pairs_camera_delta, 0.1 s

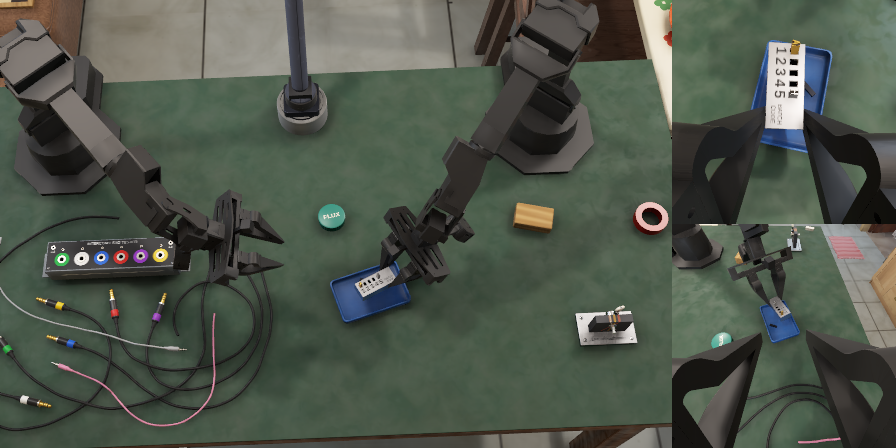R -98 47 1348, 78 30 54, 1 87 -49, 40. L 96 92 1490, -43 63 65, -48 -77 43, 30. Camera 1441, -2 -43 -90

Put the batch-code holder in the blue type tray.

R: position x=+0 y=+0 z=+0 | L: position x=+0 y=+0 z=+0 rotation rx=+0.2 ry=-0.1 rz=-0.2 grip=-10
